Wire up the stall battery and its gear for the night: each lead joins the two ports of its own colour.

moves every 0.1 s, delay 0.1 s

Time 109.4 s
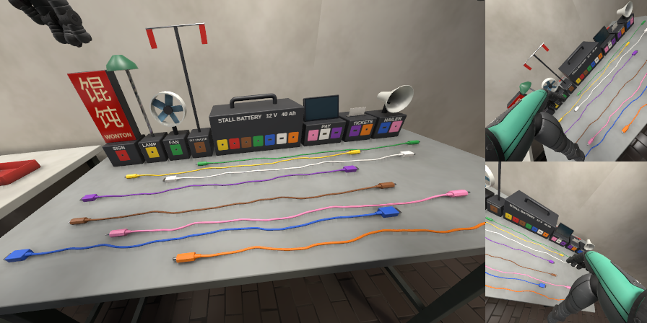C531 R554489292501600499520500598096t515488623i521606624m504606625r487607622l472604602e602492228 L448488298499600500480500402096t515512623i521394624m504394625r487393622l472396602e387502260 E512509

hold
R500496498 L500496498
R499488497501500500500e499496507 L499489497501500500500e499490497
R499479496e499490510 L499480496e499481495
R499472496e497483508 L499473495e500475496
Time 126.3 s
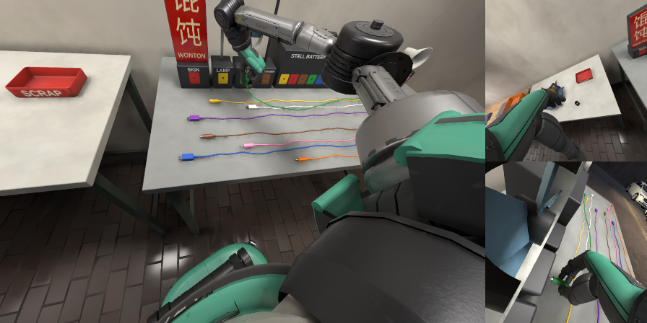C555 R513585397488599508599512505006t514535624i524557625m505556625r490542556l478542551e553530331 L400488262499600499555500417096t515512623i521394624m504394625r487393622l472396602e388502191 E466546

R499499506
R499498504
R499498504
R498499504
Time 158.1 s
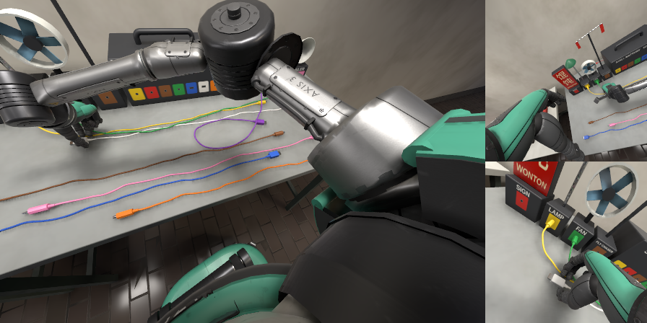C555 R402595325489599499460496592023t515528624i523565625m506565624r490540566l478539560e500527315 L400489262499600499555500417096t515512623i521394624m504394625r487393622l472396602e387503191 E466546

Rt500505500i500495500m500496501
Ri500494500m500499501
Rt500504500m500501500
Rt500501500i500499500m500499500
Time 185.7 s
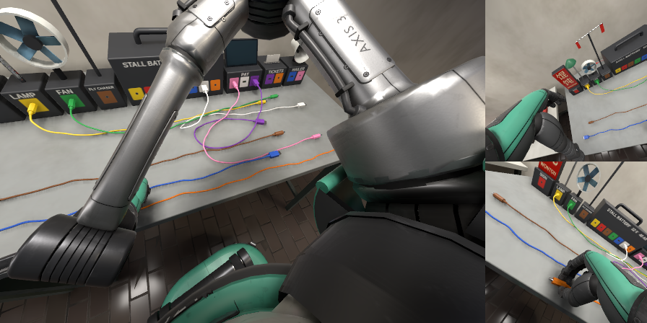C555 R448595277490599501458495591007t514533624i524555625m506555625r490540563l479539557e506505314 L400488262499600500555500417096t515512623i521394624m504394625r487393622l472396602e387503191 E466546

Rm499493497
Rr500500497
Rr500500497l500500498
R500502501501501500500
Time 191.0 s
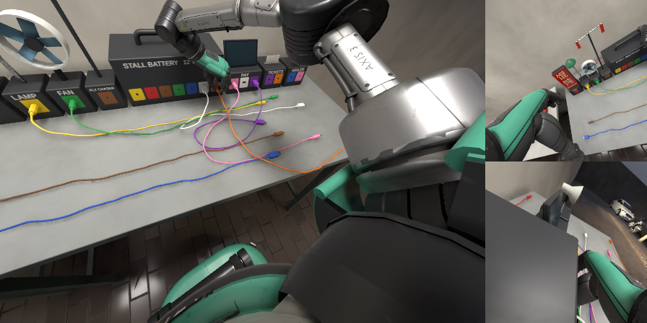C555 R487586386503599512597494522006t513535624i524556626m505556625r490543556l478541551e527517327 L400489262499600500555500417096t515512623i521394624m504394625r487393622l472396602e387503191 E466546

R499500501
R501500497
R503500491
R507500483t502515496m500493497
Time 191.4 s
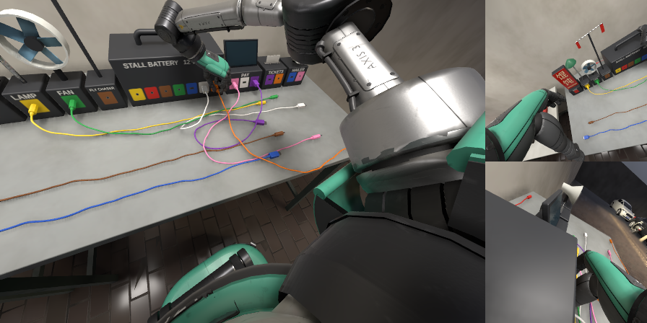C555 R487586384503599512597495522006t514534624i524556626m506555625r490543556l478541551e529516327 L400489262499600499555500417096t515512623i521394624m504394625r487393622l472396602e388503190 E466546

R510499476t502516495
R514499469i498490496
R516500465t503519494i498490496m500492496
R515500468e522489500
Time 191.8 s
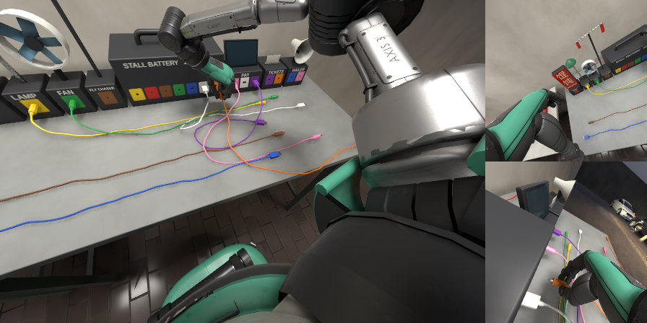C555 R492586372502599513597495522006t513534624i524555626m506556625r490543556l478541551e539511328 L400489262499600499555500417096t515512623i521394624m504394625r487393622l472396602e387503190 E466546

R512500474e516491499 Le501499499
R507500484t503519493
hold
hold
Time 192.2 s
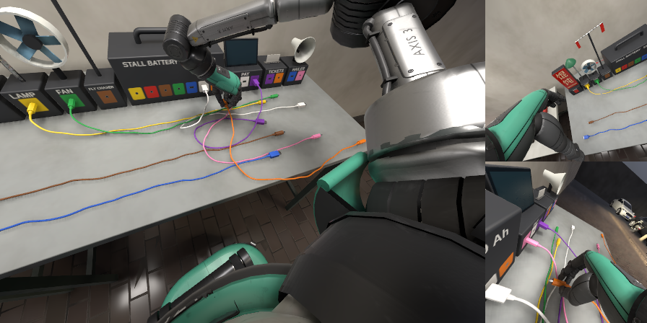C555 R496585365502599512597495522006t513534624i524555626m506556625r490543556l478541551e544508328 L400488262499600499555500417096t515512623i521394624m504394625r487393622l472396602e388502190 E466546

hold
hold
R496500510500501500500
R492500520500502500500
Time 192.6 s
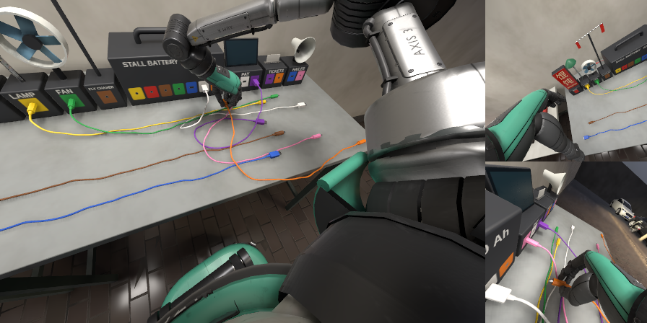C555 R495586366502599512597495522006t513534624i524555626m506556625r490543556l478541551e543509328 L400488262499600499555500417096t515512623i521394624m504394625r487393622l472396602e388502190 E466546

R490500525500503500500
R490501525
R490501525500502500500
R490500524500502500500
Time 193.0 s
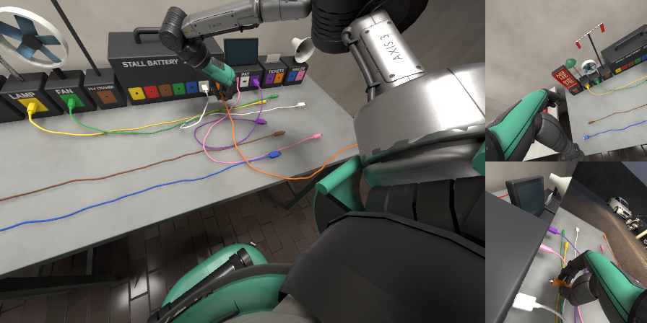C555 R491586377503599511598495518006t512534624i524555626m506556625r490543556l478541551e535513328 L400488262499600499555500417096t515512623i521394624m504394625r487393622l472396602e388502190 E466546

R492499520
R494500516
R495499512
R496499509
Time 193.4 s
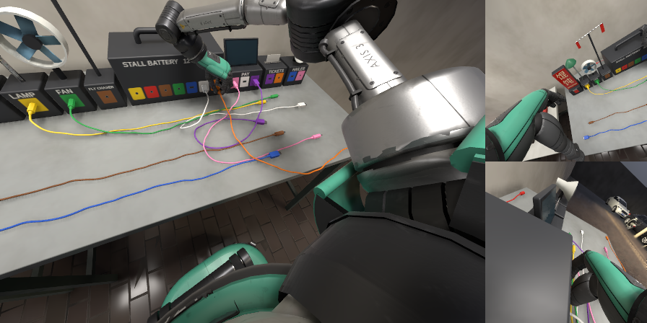C555 R488586384504599511598495517006t512534624i524555626m506556625r490543556l478541551e528516327 L400488262499600499555500417096t515512623i521394624m504394625r487393622l472396602e388502190 E466546

R497498506
R498498504
R497499504
R497500504t505517494m499490495
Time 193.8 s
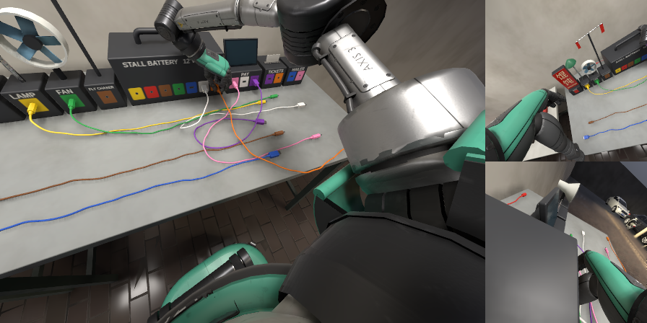C555 R487585386504599511598494517006t511535624i524555626m506557626r490543556l478541551e526517327 L400488262499600500555500417096t515512623i521394624m504394625r487393622l472396602e388502190 E466546

hold
R498501503
hold
hold
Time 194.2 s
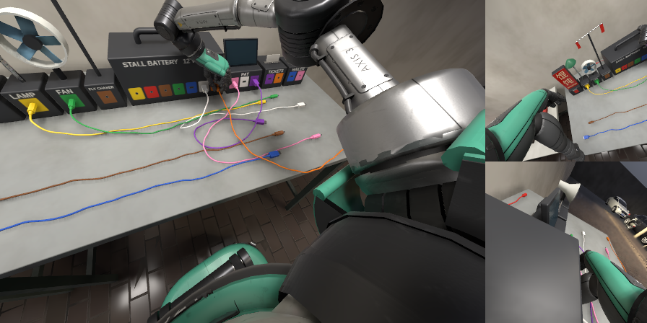C555 R487586386504599511598494517006t511535624i524555626m505557626r490543556l478541551e525518327 L400488262499600500555500417096t515512623i521394624m504394625r487393622l472396602e388502190 E466546

R496500504t506520492i497488495m500488494
R494500505t507523491i497487494m500487493
R494500507
R494500508501500501500i496486494m500486493
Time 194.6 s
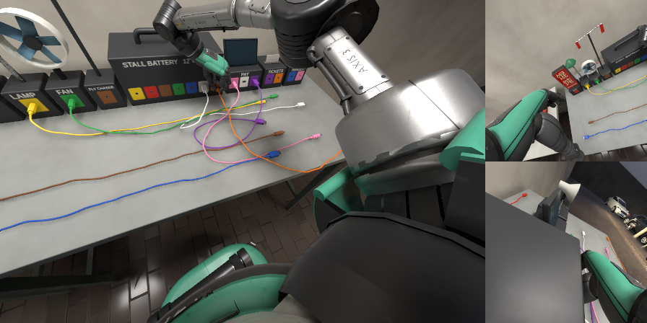C555 R486586387504599511598494517005t511536623i525555626m506557626r490543556l478541551e524518327 L400488262499600500555500417096t515512623i521394624m504394625r487393622l472396602e387502190 E466546

R493500509t506523490m500487493
R494501508
hold
hold
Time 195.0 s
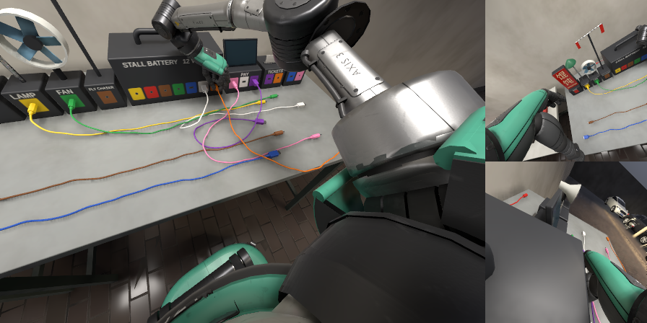C555 R485585388504599511598494516005t511537623i523556626m506558625r490543556l478541551e521520327 L400488262499600500555500417096t515512623i521394624m504394625r487393622l472396602e387502191 E466546

hold
R499500501t505517494i499489496m500489495
R502500496t502506499i500496499m500496499
R502500496t499499500i499500500m500501500
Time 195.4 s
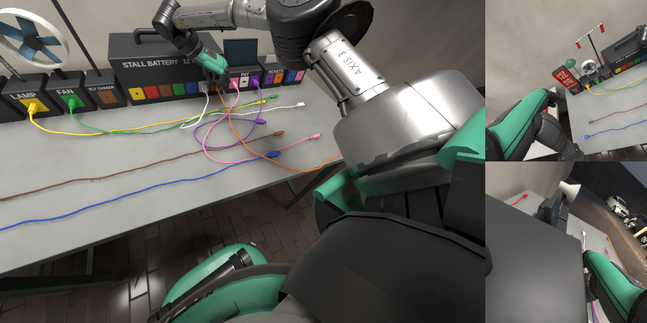C555 R486585387504599512598494517006t512536623i524557626m507558626r490543556l478541551e525518327 L400488262499600500555500417096t515512623i521394624m504394625r487393622l472396602e388502190 E466546

R501499497t499499500i499501500m499502500
R501494496t499499499i499502499m500502499
R502488494t499498500i499502500m500503500
R505482485500499500500t500496500i499506500m500504500r500499501l500499501
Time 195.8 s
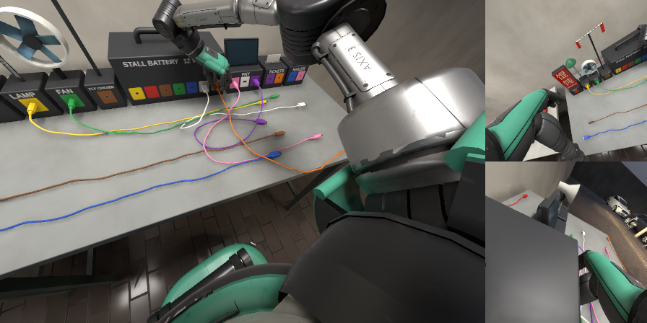C555 R487583385503599512598495517010t511535623i523559626m506561625r490543556l478541551e527516327 L400488262499600499555500417096t515512623i521394624m504394625r487393622l472396602e388502190 E466546

R505478474500496500500t502496501i500506500r500500503l501498503
R498478461500489500500t503497501i501503499r500499504l500498505
R488481451500480499500r500497505e521472494
R479487447499474499500r500498506l500500502
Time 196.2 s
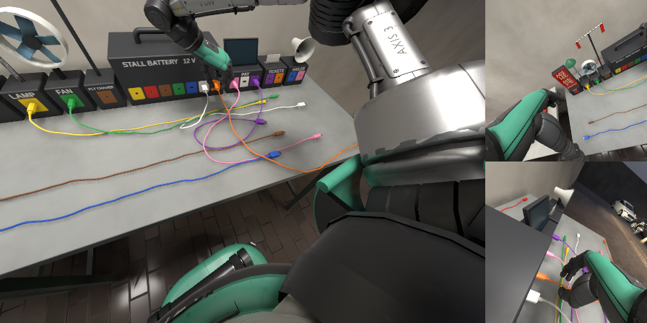C555 R485575370501599513595495532018t514531624i523564625m506564625r490541560l478539555e536506326 L400488262499600499555500417096t515512623i521394624m504394625r487393622l472396602e388502190 E466546

R473493449499471499500t501499500l500501503
R471498452499469499500r500501503
R470499454499469499500r500500502
R470498455499469499500l501500501
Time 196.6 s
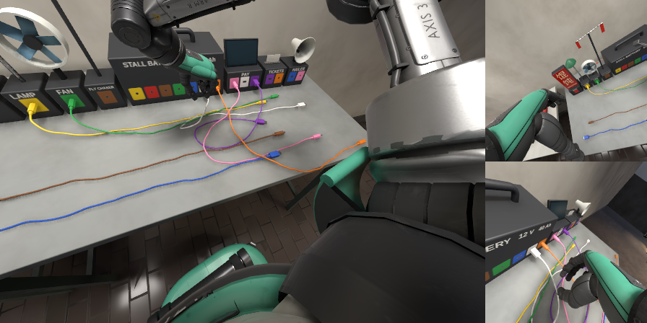C555 R474573350498599511572494569019t514530624i523563625m506564625r490541565l478540558e537500324 L400489262499600499555500417096t515512623i521394624m504394625r487393622l472396602e388502190 E466546

R470498454500470500500
R470498454500470500500l500500501e491489493
R470499454499470500500l500499501e489489492
R470498454499469500500
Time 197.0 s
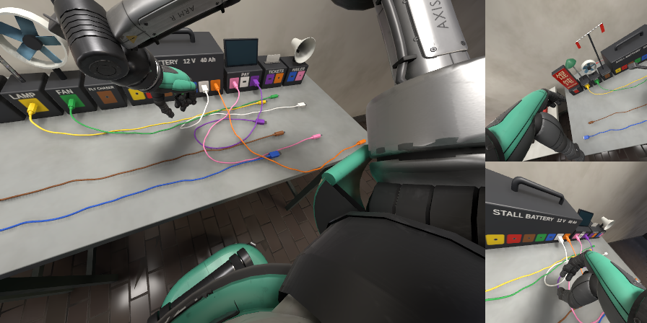C555 R461572331493599509536494593019t514530624i523563625m506564625r490540566l478540559e533496321 L400488262499600499555500417096t515512623i521394624m504394625r487393622l472396602e388502190 E466546

R470499455499469500500
R470498456499470500500
R471498457500471500500
R475498461500474500500
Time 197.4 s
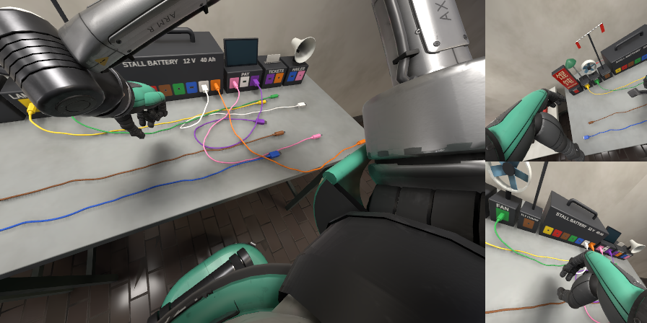C555 R448572312491599505493494600019t514530624i523563625m506564625r490540566l478539559e527494318 L400488262499600499555500417096t515512623i521394624m504394625r487393622l472396602e388502190 E466546

R480499469499479500500
R488499482499488500500
R496500494
hold
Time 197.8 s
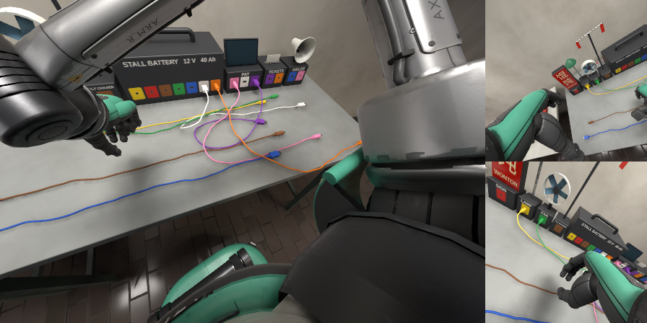C555 R443571304491600503474495596019t515530624i523563625m506564625r490540566l478539559e524494317 L400488262499600499555500417096t515512623i521394624m504394625r487393622l472396602e388502190 E466546

hold
hold
hold
B500502500
B502510500
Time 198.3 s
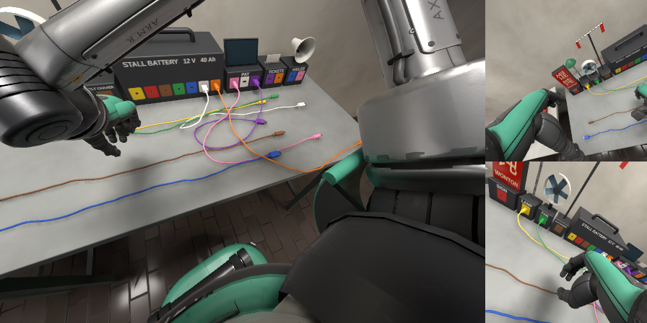C555 R443571304490600503474495596019t514530624i523563625m506564625r490540566l478539559e524494317 L400488262499600499555500417096t515512623i521394624m504394625r487393622l472396602e388502190 E466546

B504521500
B506533500
B507542501
B508551501
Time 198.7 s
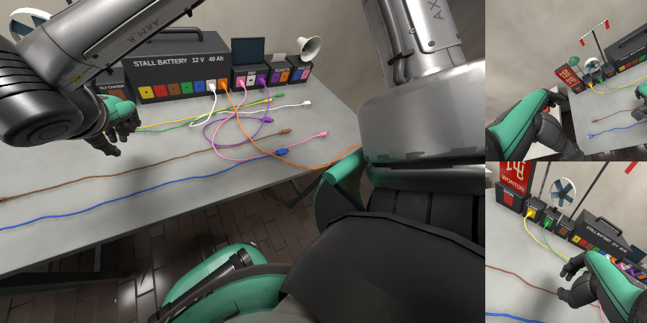C555 R443571304490599502474495596019t515530624i523563625m506564625r490540566l478539559e524494317 L400488262499600499555500417096t515512623i521394624m504394625r487393622l472396602e387502190 E466546

B510557501
B511562500
B511564501
B511564501
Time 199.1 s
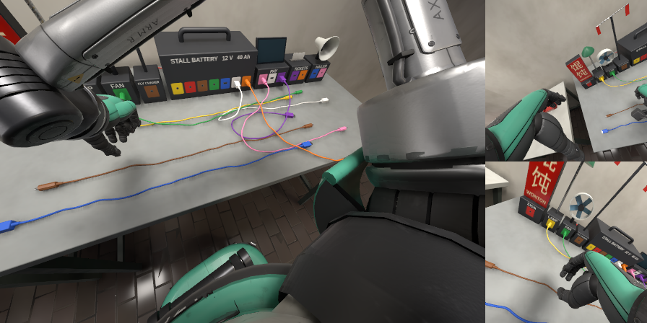C555 R443571304490600503474495596019t515530624i523563625m506564625r490540566l478539559e524494317 L400488262499600499555500417096t515512623i521394624m504394625r487393622l472396602e388502190 E466546

B511563501
B510559501
B509553501
B508545501
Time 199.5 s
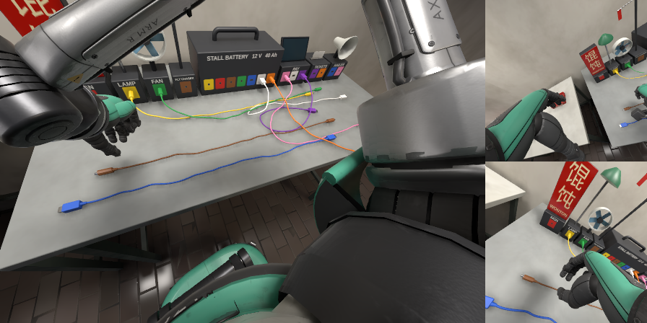C555 R443571304491600503474495596019t515530624i523563625m506564625r490540566l478539559e525494317 L400489262500600500555500417096t515512623i521394624m504394625r487393622l472396602e388502190 E466546

B506536500
B504526500
B502515500
hold
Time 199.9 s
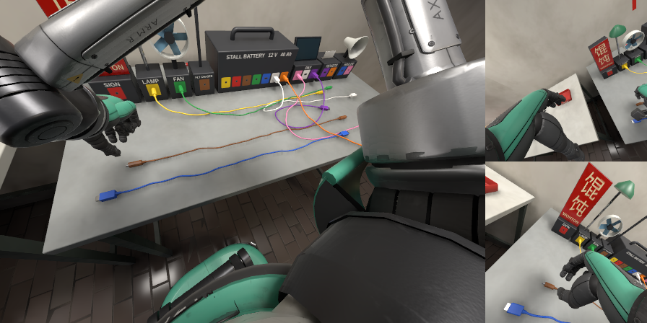C555 R443571304491600503474495596019t515530624i523563625m506564625r490540566l478539559e525494317 L400489262500600500555500417096t515512623i521394624m504394625r487393622l472396602e389502190 E466546

hold
hold
hold
hold
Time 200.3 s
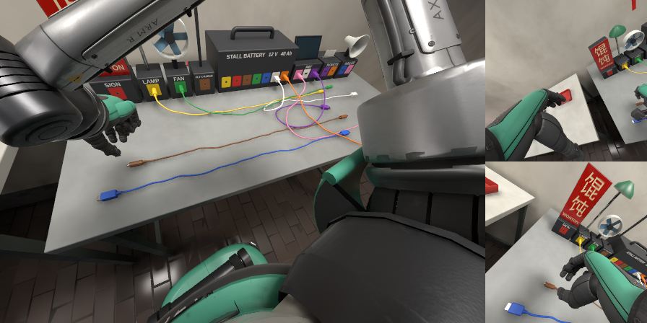C555 R443571304490600503474495596019t514530624i523563625m506564625r490540566l478539559e524494317 L400488262499600499555500417096t515512623i521394624m504394625r487393622l472396602e387502190 E466546

R501508502
R504516506
R506524510
R507528511
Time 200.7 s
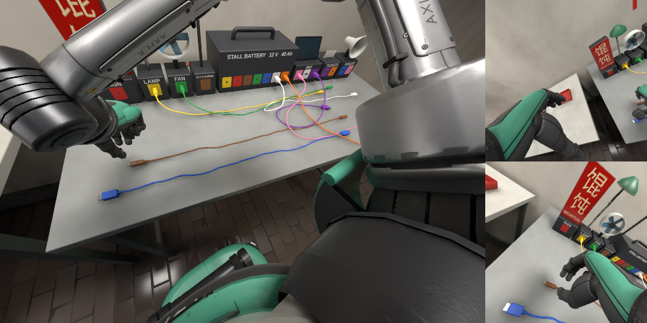C555 R444577306491600503474495596019t515530624i523563625m506564625r490540566l479539559e524497319 L400488262499600499555500417096t515512623i521394624m504394625r487393622l472396602e388502190 E466546

R506527510
R505521507500499499500
R503512504
hold
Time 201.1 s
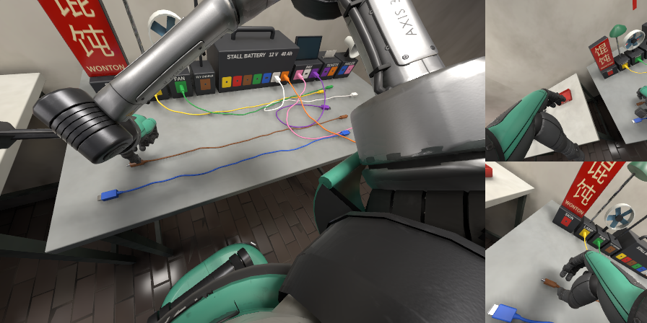C555 R446586309492600502473496596019t515530624i523563625m506564625r490540566l478539559e524501321 L400488262499600499555500417096t515512623i521394624m504394625r487393622l472396602e388502190 E466546

hold
hold
hold
R496511500501493501500
R492521500501486502500
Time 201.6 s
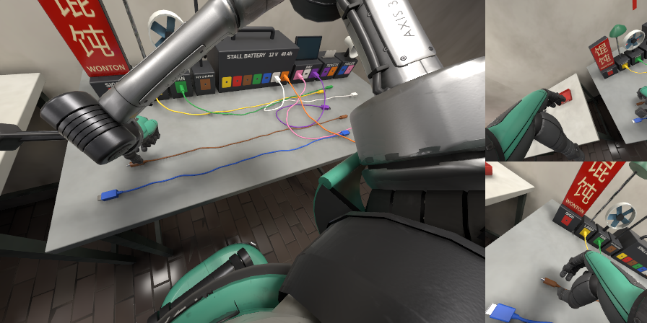C555 R445588309491600503470495595019t515530624i523563625m506564625r490540566l478539559e524502321 L400488262499600499555500417096t515512623i521394624m504394625r487393622l472396602e388502190 E466546

R493523500500488501500
R496517501
R499509500500498500500
R500503500
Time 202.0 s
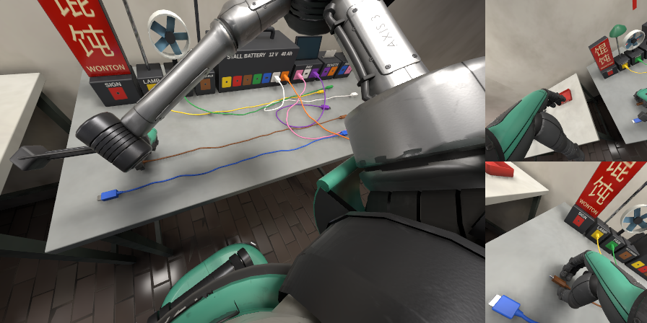C555 R443595309490599501460495591018t514530624i523563625m506564625r490540566l479539559e523505322 L400488262499600499555500417096t515512623i521394624m504394625r487393622l472396602e388502190 E466546

hold
Rt501499501
hold
R500502500
R500504500
hold
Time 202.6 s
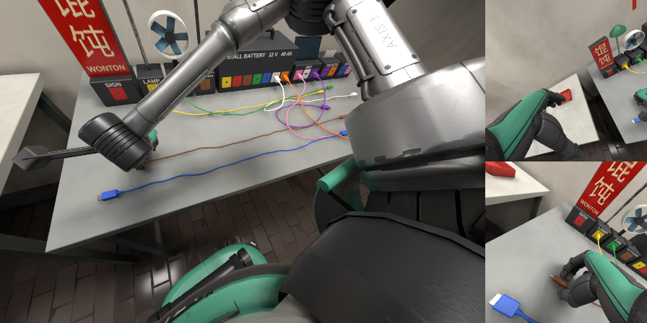C555 R443595309490599501459495591018t514530625i523563625m506564625r490540566l479539559e523506323 L400488262499600499555500417096t515512623i521394624m504394625r487393622l472396602e388502190 E466546

hold
Rt502499500
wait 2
Rt501504500i500495500m500495500
hold
Ri500495500m500495500
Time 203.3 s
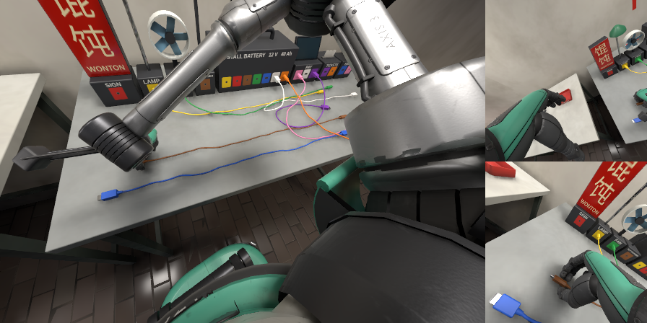C555 R443595309490599501459495591014t514531624i524560625m506560626r490540566l479539559e523506323 L400488262499600500555500417096t515512623i521394624m504394625r487393622l472396602e388502190 E466546

Rt501505500i500495500m500495500
Rt501505500i500495500m500495500
Rt501501500i500500499m500494500
Rt501506498i499498499m500498499
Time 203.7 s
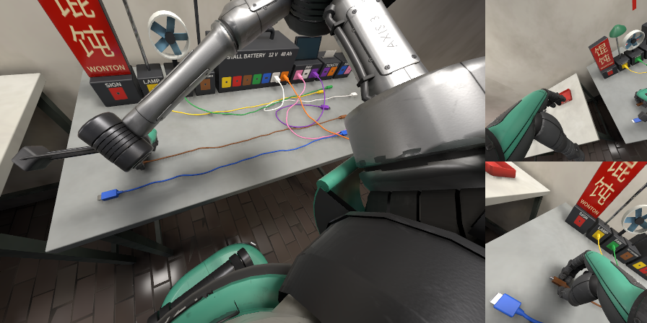C555 R443595309490599501459495591010t514531625i524557626m506556626r490540566l479539559e523506323 L400488262499600500555500417096t515512623i521394624m504394625r487393622l472396602e388502190 E466546

Rt502514496i499495498m500496497r500500498l500500498
Rt503522492i499491497m500494495r500500497l501500497
Ri499491497m500493496
Rm500493497r500500497l501501497
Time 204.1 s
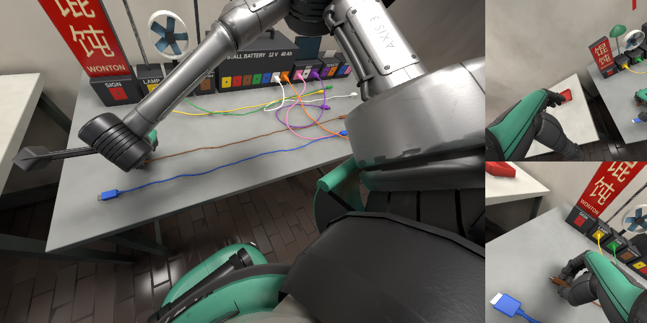C555 R443595309490599501459495591007t515534624i524557625m506556624r490540563l479539557e523506323 L400488262499600500555500417096t515512623i521394624m504394625r487393622l472396602e388502190 E466546

Rt502518494i497490497r500500497
Ri497490496l500501498
Rr500500497l500500498
hold
R501498500500504500500r500501497l500501498
